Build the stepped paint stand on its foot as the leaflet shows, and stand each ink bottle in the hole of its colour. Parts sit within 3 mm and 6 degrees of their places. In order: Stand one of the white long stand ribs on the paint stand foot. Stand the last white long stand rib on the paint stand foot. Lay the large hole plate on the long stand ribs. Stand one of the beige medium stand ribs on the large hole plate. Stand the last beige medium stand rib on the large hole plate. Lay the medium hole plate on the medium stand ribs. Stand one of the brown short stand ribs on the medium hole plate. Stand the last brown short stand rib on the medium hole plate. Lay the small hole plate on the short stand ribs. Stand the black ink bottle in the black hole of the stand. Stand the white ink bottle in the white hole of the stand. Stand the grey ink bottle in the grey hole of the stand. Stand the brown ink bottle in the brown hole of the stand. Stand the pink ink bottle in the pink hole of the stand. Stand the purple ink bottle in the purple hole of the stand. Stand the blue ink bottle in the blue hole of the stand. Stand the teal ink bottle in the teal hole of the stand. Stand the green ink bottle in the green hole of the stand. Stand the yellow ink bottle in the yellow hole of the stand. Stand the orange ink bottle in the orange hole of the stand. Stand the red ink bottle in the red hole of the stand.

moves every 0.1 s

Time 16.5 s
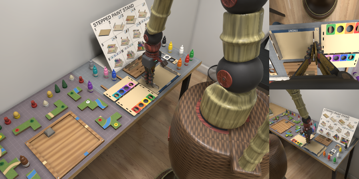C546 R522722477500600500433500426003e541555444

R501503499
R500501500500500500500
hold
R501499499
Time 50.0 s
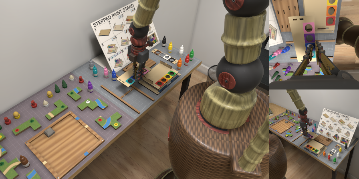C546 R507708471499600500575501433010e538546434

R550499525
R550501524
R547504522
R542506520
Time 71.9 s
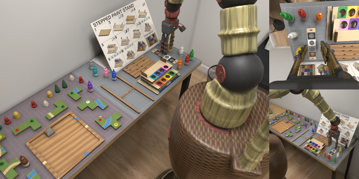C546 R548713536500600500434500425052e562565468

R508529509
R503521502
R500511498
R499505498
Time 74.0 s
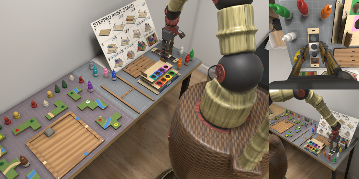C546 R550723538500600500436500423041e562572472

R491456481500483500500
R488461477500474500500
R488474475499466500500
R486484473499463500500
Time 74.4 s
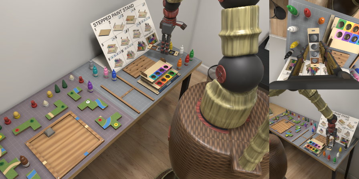C546 R545708530501600501466501406041e560559463

R484488470499462500500
R483490466500462500500
R482491465500462500500
R483493467499462500500
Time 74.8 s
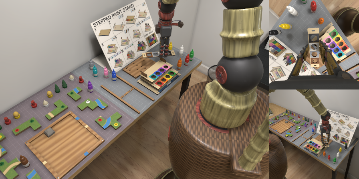C546 R539705518501600501514501401041e557552455

R485496470499462500500
R486500473499465500500
R487502474500469500500
R491504481500477500500
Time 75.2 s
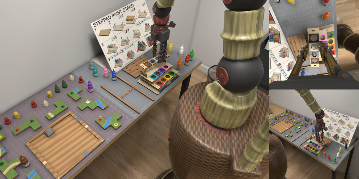C546 R532705505501600501566500425041e553549449

R496505489500486501500
R499504497499494501500
R501503499
R501501500
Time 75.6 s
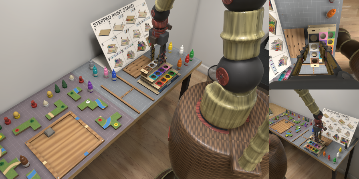C546 R530707503500600500575499434041e552550450

R501500499
R501499498501500500500
hold
hold
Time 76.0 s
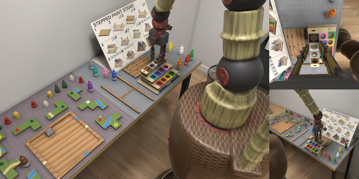C546 R531708503500600500575500434041e552550449

hold
R501500500
R501501499
R501502499
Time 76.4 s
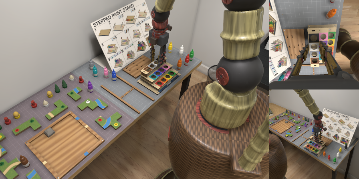C546 R531708503501600500575500434041e552551450

R501501499
R501501499
R501501499
R501501498
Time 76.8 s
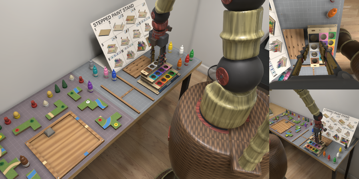C546 R531710503501600500575500434041e551552451

R500501499
hold
hold
R501499499500501500500
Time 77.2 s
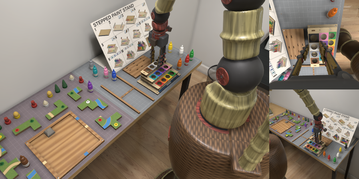C546 R531710503500600500575500434041e551552451

hold
hold
R501499498500500500511
hold
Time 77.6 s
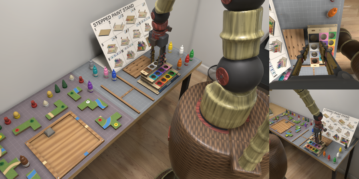C546 R531710503501600500575500434041e551552451

hold
hold
hold
hold
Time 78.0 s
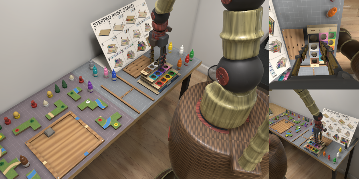C546 R531710503501600500575500434052e551552451

hold
hold
hold
R501491499
R501484502500501500500
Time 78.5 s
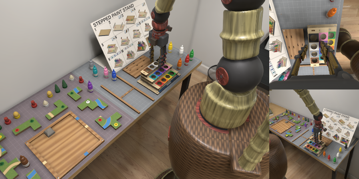C546 R531708503501600500575500434052e551551450

R504482514500505500500
R508486527500509500479
R512491542500515500500
R514494550500520500500
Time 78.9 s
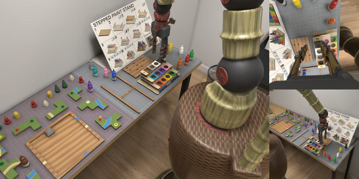C546 R533704513501600500566499425052e554551453

R515495555501520500500
R515495554501518500500
R514496553501516500500
R514496553501516500500
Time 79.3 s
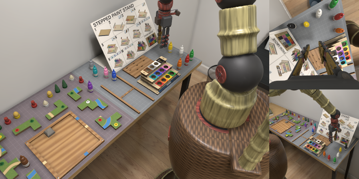C546 R540703540500600499540499409032e558560464

R515497553502517500500
R515498553502518500500
R514500551501518500500
R512502545501516500500
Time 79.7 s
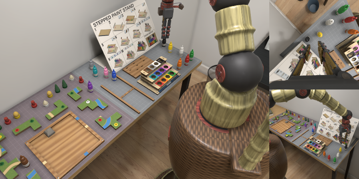C546 R545703559500600499519499402031e561572476

R509504531502512500500
R505505516502508500500
R502504505
R501502500
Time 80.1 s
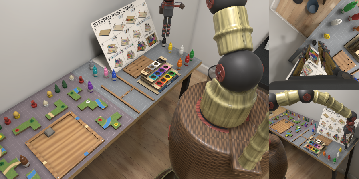C546 R547706569500600500506500400031e562580480

hold
hold
hold
R501507499
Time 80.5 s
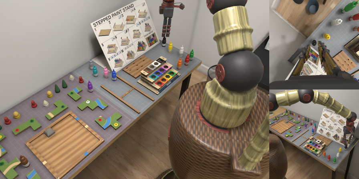C546 R547706569500600500506500400031e562580480

R501516499
R501521499499501500500
R500518500500501500483
R500511499
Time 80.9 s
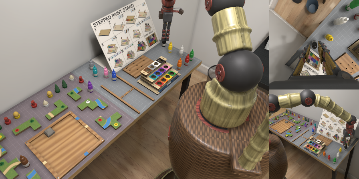C546 R547715569501600500505500400031e562586483

hold
R501498498
hold
hold
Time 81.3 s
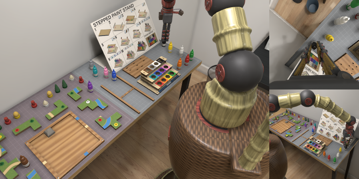C546 R547716569501600500505500400018e562587483

hold
hold
hold
R501488499
R501477498
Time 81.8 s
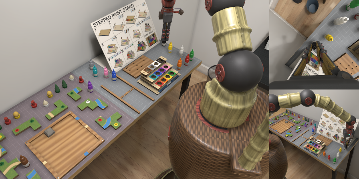C546 R547713569501600500505500400018e562586482

R501468499
R500469496
R498474486
R496480474
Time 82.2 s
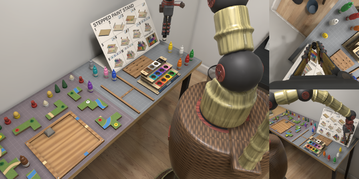C546 R547703567501600500505500400018e562577479

R494485460
R492485452
R491487448
R491488448
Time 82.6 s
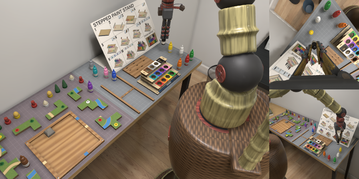C546 R544697549501600501505501400018e560562468

R491490448
R492490448
R492490448
R491491448
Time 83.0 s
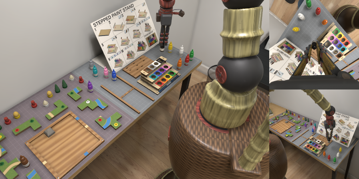C546 R539693525501600501505501400018e559550455

R492494452
R493497458
R496501472
R498503486
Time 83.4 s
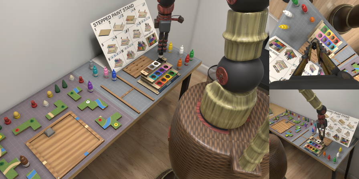C546 R536693510501600501505501400018e558543446

R500505494
R501503498
R501500499
hold
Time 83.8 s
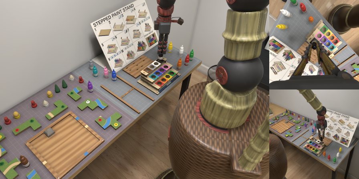C546 R536695509501600500505500400018e557544447

hold
hold
R501501499
R501504499500499500500
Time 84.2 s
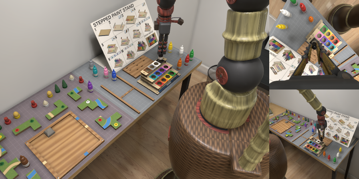C546 R536695509501600500505500400018e557544447

R501508498
R501510499
R501512499
R501511499
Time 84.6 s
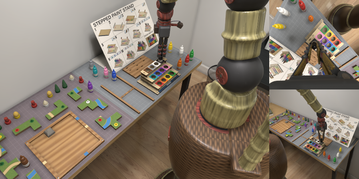C546 R536700509501600500506500400018e556547449

R501507498
R500503499501500501510
R500500499500500501508
R501499499500500500500
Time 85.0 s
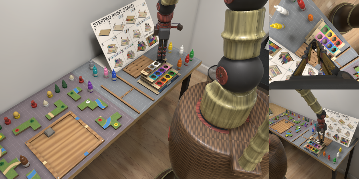C546 R536703509500600500506500400018e556549450

R501499499
hold
hold
hold
hold
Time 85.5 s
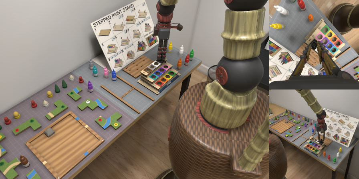C546 R536703509500600500506500400026e556549450

R501488499
R501479499
R501474500
R504478501500500500505
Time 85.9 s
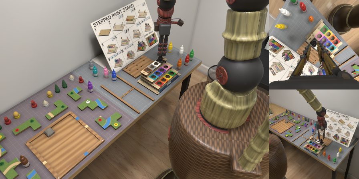C546 R537697509500600500506500400026e557545447

R513485511
R523495521
R531503530
R535506534
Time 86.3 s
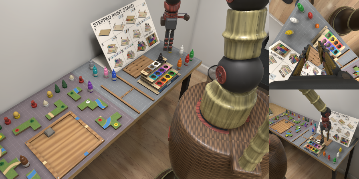C546 R545694517500600500506500400031e562546451

R537508535
R537509534
R537510534
R536511534
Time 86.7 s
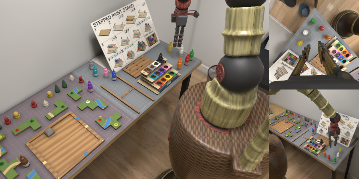C546 R562699534500600499506499400031e569553461

R533512530
R527512525
R517510516
R509509507
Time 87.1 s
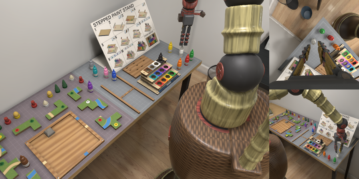C546 R571705544500600499506499400031e575561468

R503505501501501500500
R501502499
hold
R501500499
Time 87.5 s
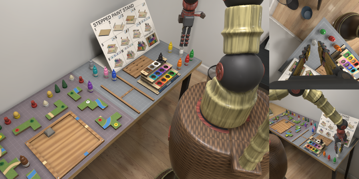C546 R572706544500600500505500400031e575563469

hold
hold
R500506498
R500515498
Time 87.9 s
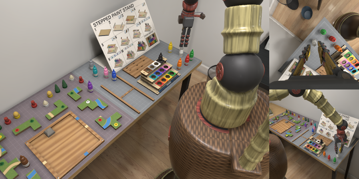C546 R571708544500600500505500400031e575564470

R500520498500499500500
R500517500500499500483
R501510499
R501503499
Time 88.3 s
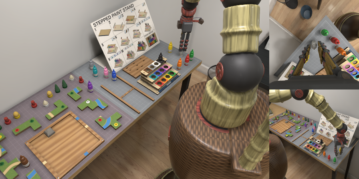C546 R571715545500600499506499400031e575569473

hold
hold
hold
hold
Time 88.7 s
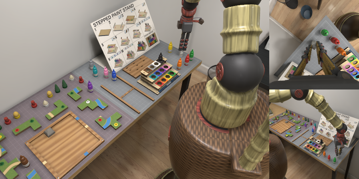C546 R571715544500600500506500400018e575569473

hold
hold
R501487498
R500474498
R500460498
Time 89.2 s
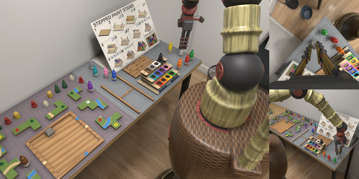C546 R571711544500600500506500400017e575566471

R497453495
R489454487
R478459477
R470468468
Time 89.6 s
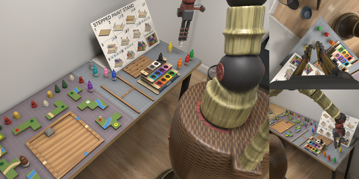C546 R568695541500600500506500400017e573553461

R465473463
R464479460
R463481460
R462484460
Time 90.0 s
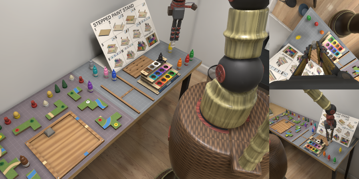C546 R551684524501600501506501400017e566542449

R462487460
R462490460
R463494461
R471503470
